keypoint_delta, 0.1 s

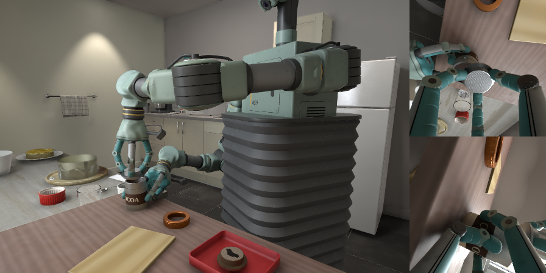R -181 316 731, -17 34 -92, -39 -89 -26, 57, tips 0 27 103, 9 8 148, -61 35 147. L -213 209 700, -7 100 1, 22 2 -98, 42, tips 0 30 146, 24 -14 145, -24 -14 146. Base. Camera 341, 0 16 99, 100 0 0

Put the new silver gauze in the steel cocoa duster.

R500500501494488496505514503t500500502i491501496m510494502 L490502528513499512519503483t500489497i486507495m515508494 B500500500
